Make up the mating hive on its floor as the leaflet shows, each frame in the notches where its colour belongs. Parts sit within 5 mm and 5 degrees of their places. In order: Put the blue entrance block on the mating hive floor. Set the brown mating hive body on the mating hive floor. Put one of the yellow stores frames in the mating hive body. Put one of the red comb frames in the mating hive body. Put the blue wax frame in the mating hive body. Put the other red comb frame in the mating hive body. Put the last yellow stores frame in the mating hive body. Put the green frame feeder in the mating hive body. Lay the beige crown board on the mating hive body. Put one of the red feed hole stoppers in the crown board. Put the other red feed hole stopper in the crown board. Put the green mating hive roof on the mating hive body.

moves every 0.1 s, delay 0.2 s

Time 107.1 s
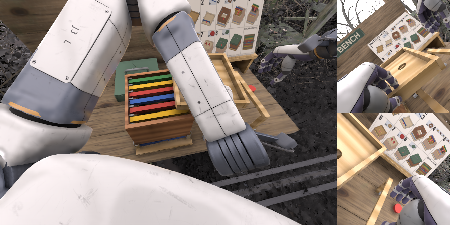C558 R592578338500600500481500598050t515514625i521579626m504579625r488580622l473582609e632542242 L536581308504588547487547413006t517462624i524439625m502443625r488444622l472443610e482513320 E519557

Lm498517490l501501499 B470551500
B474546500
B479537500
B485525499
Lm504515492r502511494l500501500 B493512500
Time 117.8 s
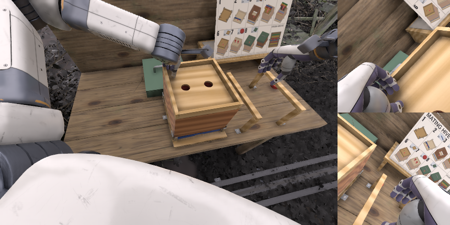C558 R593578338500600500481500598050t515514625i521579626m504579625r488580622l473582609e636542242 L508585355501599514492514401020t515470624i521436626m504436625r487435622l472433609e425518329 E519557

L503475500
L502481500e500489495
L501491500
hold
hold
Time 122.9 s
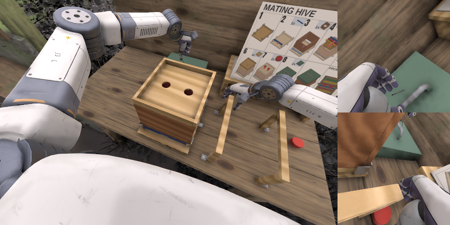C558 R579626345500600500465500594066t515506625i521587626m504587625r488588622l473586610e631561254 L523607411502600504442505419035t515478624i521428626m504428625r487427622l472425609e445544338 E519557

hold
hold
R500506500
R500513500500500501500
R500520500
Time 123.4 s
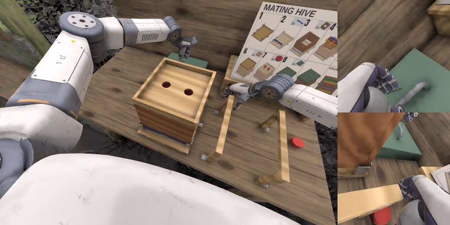C558 R579626345500600500465500594066t515506625i521587626m504587625r488588622l473586610e631562254 L524609411503600505442505418035t515478624i521428626m504428625r487427622l472425609e445545338 E519557

R500522500
R499519500
R500515500
R500508500
hold
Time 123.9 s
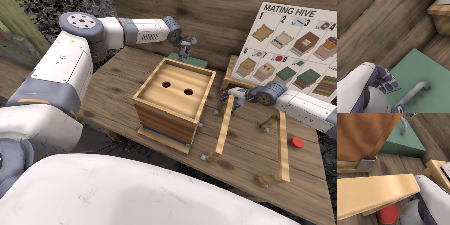C558 R579635345499600500465500594066t515506625i521587626m504587625r488588622l473586610e629566254 L524609411503600505442505418035t515478624i521428626m504428625r487427622l472425609e445545338 E519557

hold
Rt500503500i500497500m500495500r500496500l499500499
Rl499500499
Rt500503500m500495500r500496500
Rt500503500i500497500m500495500r500495500
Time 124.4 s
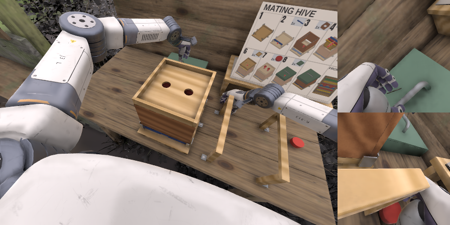C558 R579636345499600500465500594061t515508625i521585626m504583625r488585622l473584611e629566254 L524609411503600505442505418035t515478624i521428626m504428625r487427622l472425609e445545338 E519557

Rt500503500i500496500m500495500r500495500l499503498
Rt500504500m500495500r500495500l499503498
Ri500496500m500495500r500495500l499508498
Rt500504500i500495500m500495500r500494500
Rt500504500i500494500m500495500r500494499
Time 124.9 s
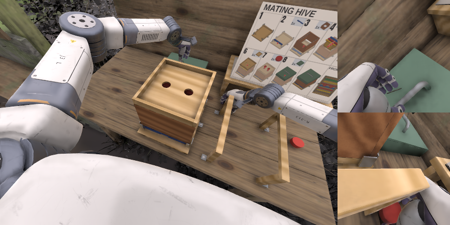C558 R579636345499600500465500594051t515512625i521580626m504576625r488578622l473584611e629566254 L524609411503600505442505418035t515478624i521428626m504428625r487427622l472425609e445545338 E519557

Rt500504500i500494500m500495500r500494499
Rt500500499i500494500m500499500r500495500
Ri500493500r500496500
Ri500493500r500496500
Rt500508500i500497499m500497499r500496500
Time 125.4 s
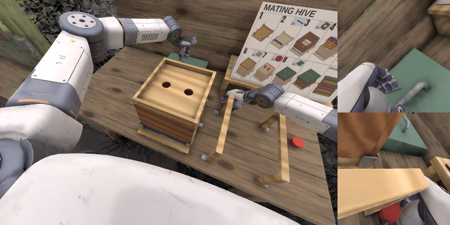C558 R579636345499600500465500594044t515513624i521572626m504572626r488569622l472591609e629566254 L524609411503600505442505418035t515478624i521428626m504428625r487427622l472425609e445545338 E519557

Rt501516499i500495498m500496499
Rt501519498i500494498m500495499l500499500
Rt501513498m500496499
hold
Rl500498500
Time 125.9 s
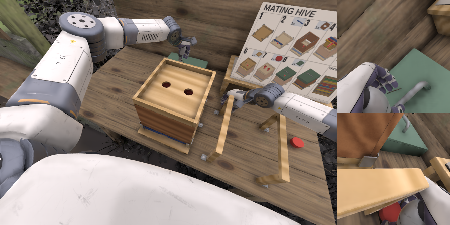C558 R579636345499600500465500594040t515516624i521571626m504572626r488565622l472589609e629566254 L524609411503600505442505418035t515478624i521428626m504428625r487427622l472425609e445545338 E519557

hold
hold
R500490500e501492501
R500478500l500499500
R500461500
R500451500
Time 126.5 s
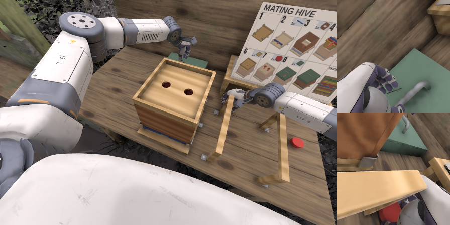C558 R579632345499600500465500594041t515516624i521571626m504572626r488565622l472587609e630564254 L524609411503600505442505418035t515478624i521428626m504428625r487427622l472425609e445545338 E519557

R500442500l500499500
R500442500
R500440500
R500441500
R498441500l500499500
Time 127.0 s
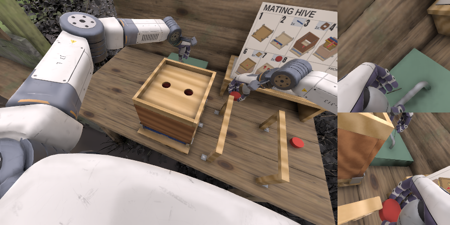C558 R579606345499600500466499594041t515516624i521571626m504572626r488565622l472585609e632553253 L524609411503600505442505418035t515478624i521428626m504428625r487427622l472425609e445545338 E519557

R493443500e497474505
R480449499499501500500e493473511
R467456499499502500500
R454470498500504500500l500499500
R447482497500506500500
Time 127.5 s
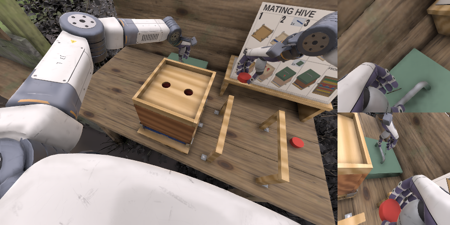C558 R572579345499600500467500594041t515516624i521571626m504572626r488565622l472584609e630541256 L524609411503600505442505418035t515478624i521428626m504428625r487427622l472425609e445545338 E519557

R443492497500506500500
R441496497500506500500t501513498i499492498m501494498l500499500
R441498497500506500500t501515498i499491498
R441499496500506500500t501512498i499493498m501495498l500499500
R442499497500505500500t501514498i499492498l500499500e462485532
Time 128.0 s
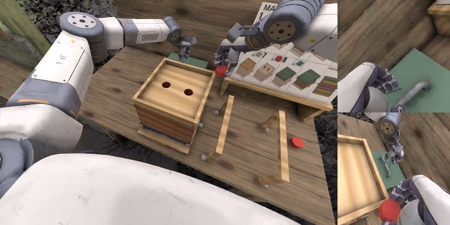C558 R545574344499600500476500597040t515516624i521571625m504571625r488565622l472583609e618534271 L524609411503600505442505418035t515478624i521428626m504428625r487427622l472425609e445545338 E519557

R442499497500506500500t501516498l500499500
R442498497500508500500m500495499l500499500
R441500496500510500500t500512499i500493499l500499500
R443504497l500499500
R447509497l500499500
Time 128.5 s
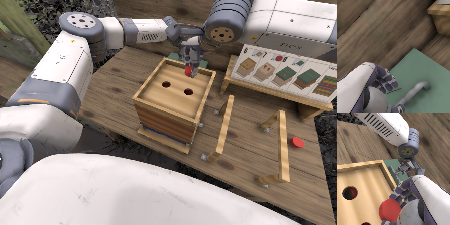C558 R516573342500600500489500599040t516516624i521571625m504572625r488565622l472581609e597527287 L524609411503600505442505418035t515478624i521428626m504428625r487427622l472425609e445545338 E519557

R461513498l500499500
R477515498l500499500
R491510499t500513498l500499500
R498505499l500499500
Rl500498500
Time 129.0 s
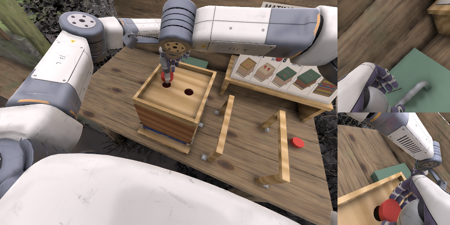C558 R499579342500600500491500600041t515516625i521571626m504571625r488565622l472580609e582528294 L524609411503600505442505418035t515478624i521428626m504428625r487427622l472425609e445545338 E519557

hold
R500500500500501500500
hold
Rl500498500
hold
R500504501
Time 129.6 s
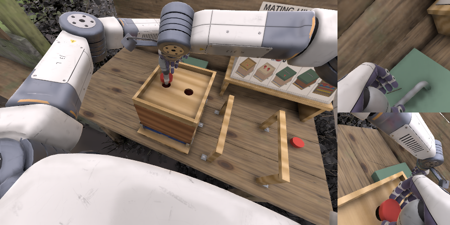C558 R499579341500600500492500600040t515516624i521571626m504571625r488565622l472577609e582528294 L524609411503600505442505418035t515478624i521428626m504428625r487427622l472425609e445545338 E519557

R500512502499500500500
R499518502l500499500
R499518501
R500513500t500506499i500496499m500497499
Rt500499500i500499500m500499500l500501500
Rt500498500i500502500m500502500r500502500l500503500
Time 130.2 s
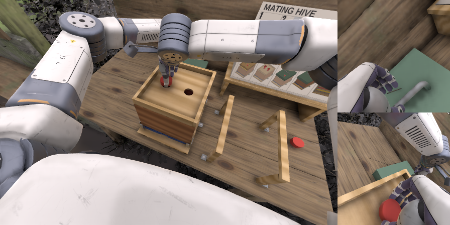C558 R499586342500600499492501600041t515516624i521571626m504572625r488565622l472575609e582532295 L524609411503600505442505418035t515478624i521428626m504428625r487427622l472425609e445545338 E519557

Rt500497500i500505500m500505500r500505500l500505500
Rt500491500i500514500m500513500r500516500l500511500
Rt500493500m500512500l501507500
Rt500497500r500514500l501503500
Rt500501500i500502500l500502500
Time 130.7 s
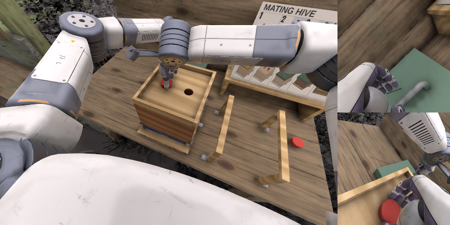C558 R499586342500600499492501600057t515508625i521581626m504581626r488576622l472585609e582532295 L524609411503600505442505418035t515478624i521428626m504428625r487427622l472425609e445545338 E519557

Rl500502500
hold
hold
R500490500
R501477500
R506461499
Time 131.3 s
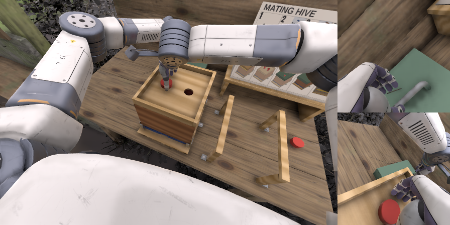C558 R499586342500600499492501600062t515508625i521586626m504586625r488586622l472588609e582531295 L524609411503600505442505418035t515478624i521428626m504428625r487427622l472425609e445545338 E519557

R514454496
R530460491
R544477486t500498500i500502500m500502500r500502500l500501500
R555495484500504500500
R557507484499509500500l500501500
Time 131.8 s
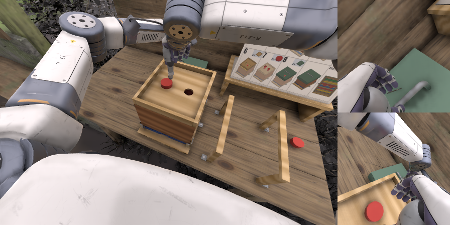C558 R507568340500600499492501600063t515508625i521586626m504586625r488586622l473588609e592523289 L524609411503600505442505418035t515478624i521428626m504428625r487427622l472425609e445545338 E519557

R557515483499510500500l500501500
R554517483500508499500 L499500500
R555517484500506499500
R556517484500505500500
R556517484499505500500
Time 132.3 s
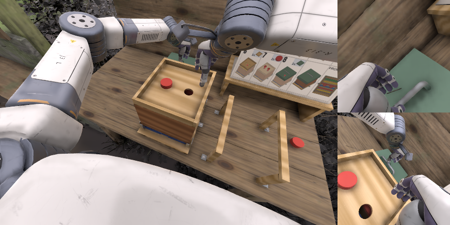C558 R534573331500600500504500600066t515506625i521587626m504587625r488588622l472590609e614527274 L523609411503600505442505418035t515478624i521428626m504428625r487427622l472425609e445545338 E519557

R555517483500506500500
R555517483500506499500
R555517484500506499500
R555516484499505500500
R556517483500505500500
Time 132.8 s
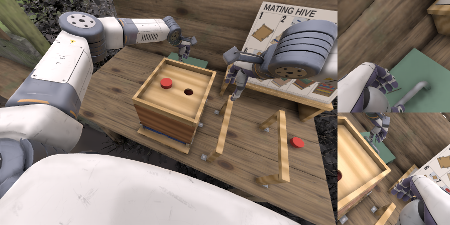C558 R561581323500600500513500599066t515506625i521587626m504587625r488588622l472590609e631536252 L523609411503600505442505418035t515478624i521428626m504428625r487427622l472425609e445545338 E519557

R556516483500506500500e519513444
R556517484500506499500e513512448
R555516484500506500500e509510448
R555517483500506500500
R555516484500506500500
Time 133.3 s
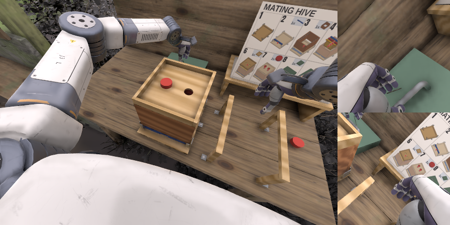C558 R589589314500600500523501597066t515506625i521587626m504587625r488588622l472590609e640543225 L523609411503600505442505418035t515478624i521428626m504428625r487427622l472425609e445545338 E519557

R557517484500505499500
R557517484500505499500
R556517483500506500500
R554517483500509500500
R553519484500510500500
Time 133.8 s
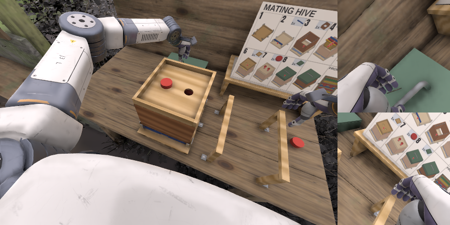C558 R617598306500600500532500595066t515506625i521587626m504587625r488588622l472590609e639548203 L523609411503600505442505418035t515478624i521428626m504428625r487427622l472425609e445545338 E519557

R550525485500507499500
R546532487
R537541489
R527547492
R515542495
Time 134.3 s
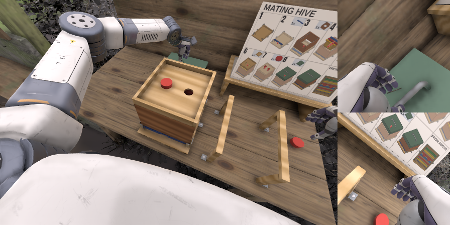C558 R641610298500600500542501591066t515506625i521587626m504587625r488588622l472590609e637550194 L523609411503600505442505418035t515478624i521428626m504428625r487427622l472425609e445545338 E519557

R506531498
R501516500
hold
hold
hold
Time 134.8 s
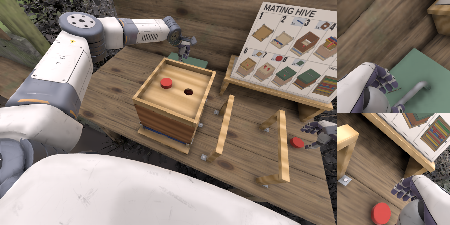C558 R647626296500600500542500591066t515506625i521587626m504587625r488588622l472590609e638551195 L523609411503600505442505418035t515478624i521428626m504428625r487427622l472425609e445545338 E519557

hold
hold
R499499501
hold
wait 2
R500506500
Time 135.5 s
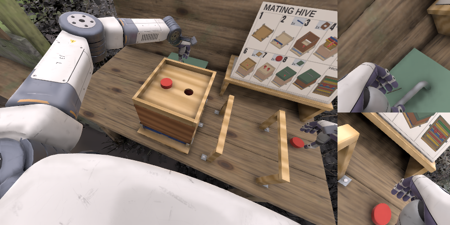C558 R646625297500600500542500591066t515506625i521587626m504587625r488588622l472590609e638551196 L523609411503600505442505418035t515478624i521428626m504428625r487427622l472425609e445545338 E519557

R500513500
R500520500
R500522500
R500520499
R500515500
R500508500
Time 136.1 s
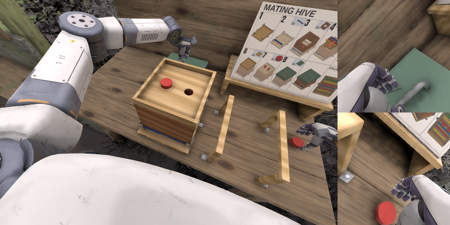C558 R646633297500600500541500591066t515506625i521587626m504587625r488588622l472590609e638552198 L523609411503600505442505418035t515478624i521428626m504428625r487427622l472425609e445545338 E519557

hold
hold
Rt500504500i500497500m500495500r500495500l500496500
hold
Rt500504500i500497500m500495500r500495500l500496500
Rt500504500i500496500m500495500r500495500l500496500
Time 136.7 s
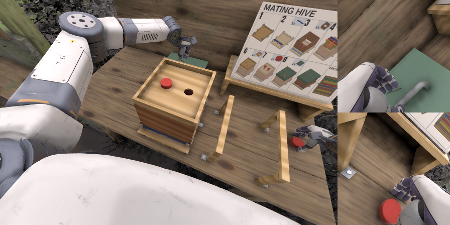C558 R646636297500600500542500591062t515508625i521586626m504585625r488585622l473587610e639553199 L523609411503600505442505418035t515478624i521428626m504428625r487427622l472425609e445545338 E519557

Rt500504500i500496500m500495500r500495500l500495500
Rt500504500i500496500m500495500r500495500l500496500
Rt500504500i500495500m500495500r500495500l500496500
Rt500504500i500495500m500495500r500495500l500496500
Rt500504500i500495500m500495500r500495500l500496500
